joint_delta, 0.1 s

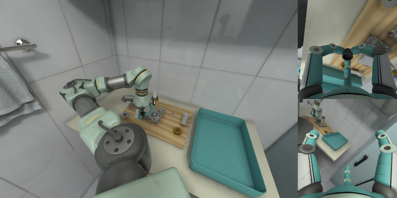R joints 18 52 43 125 -76 97 -139, 300 -285 405, 34 94 -7, 94 -33 7, 142, tips 0 -82 147, 71 41 147, -71 41 147. L joints 98 121 -87 132 -130 125 73, 147 528 140, 0 -1 -100, -27 96 0, 19, tips 0 18 132, 15 -8 132, -15 -8 132. Torso joints 413. Base. Head 72 35. Camera 40 91 576, 25 77 -58, 95 -31 1

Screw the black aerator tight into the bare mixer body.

R499500502500500501500500 L537513404507472444522485t500492495i488507492m513507491 B500500500
